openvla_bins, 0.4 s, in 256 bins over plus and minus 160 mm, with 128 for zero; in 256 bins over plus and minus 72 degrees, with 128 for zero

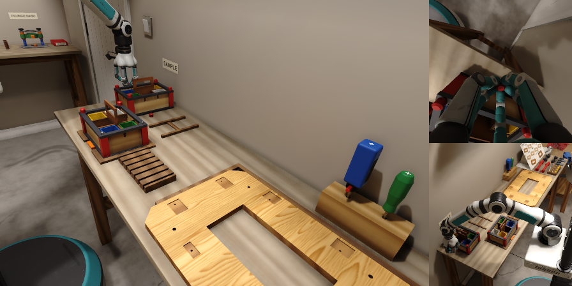R -430 -296 1249, -6 86 51, 96 -9 27, 14, tips 0 -14 146, 14 -5 146, 9 13 145, -9 12 146, -13 -4 146. Base. Camera 484, 7 -86 -51

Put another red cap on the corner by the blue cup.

113 117 61 128 128 128 0 128 128 128 127 127 127 128 128 128 128 128 128 128 128 128 128 128 128
